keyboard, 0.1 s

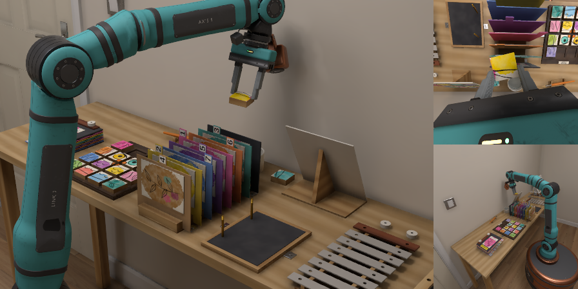R 72 534 1553, -21 95 -21, -88 -9 47, 49. Camera 817, 0 40 92, 100 0 0

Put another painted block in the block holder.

> a17 f4 w9 q7 x10
